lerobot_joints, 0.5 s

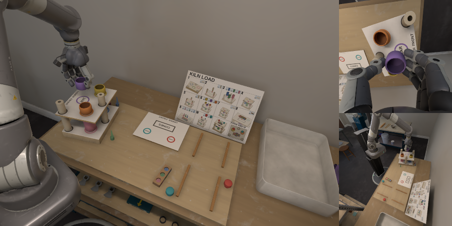R joints -59 22 -20 102 -9 66 -82, 445 360 1118, 0 0 -100, -18 98 0, 49, tips 0 -36 176, 30 30 178, 0 36 178, -30 31 178. Torso joints 849. Base. Camera 56 -460 1711, 59 44 -67, 66 -75 8
{"j1.pos": -59.4, "j2.pos": 22.5, "j3.pos": -19.9, "j4.pos": 102.5, "j5.pos": -9.4, "j6.pos": 66.3, "j7.pos": -82.2, "grip.pos": 32, "thumb_x.pos": 0.0, "thumb_y.pos": -36.5, "thumb_z.pos": 176.0, "index_x.pos": 30.3, "index_y.pos": 29.8, "index_z.pos": 177.7, "middle_x.pos": 0.0, "middle_y.pos": 35.6, "middle_z.pos": 178.4, "ring_x.pos": -30.3, "ring_y.pos": 30.6, "ring_z.pos": 177.6, "t1.pos": 849.2, "forward.pos": 0.0, "left.pos": 0.0, "turn_left.pos": 0.0}

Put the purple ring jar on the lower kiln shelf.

{"j1.pos": -59.2, "j2.pos": 30.2, "j3.pos": -17.5, "j4.pos": 102.6, "j5.pos": -3.5, "j6.pos": 57.0, "j7.pos": -83.2, "grip.pos": 22, "thumb_x.pos": 0.0, "thumb_y.pos": -29.3, "thumb_z.pos": 174.7, "index_x.pos": 30.3, "index_y.pos": 28.1, "index_z.pos": 178.0, "middle_x.pos": 0.0, "middle_y.pos": 27.1, "middle_z.pos": 176.6, "ring_x.pos": -30.3, "ring_y.pos": 27.1, "ring_z.pos": 176.6, "t1.pos": 849.4, "forward.pos": -0.1, "left.pos": 0.0, "turn_left.pos": 0.0}
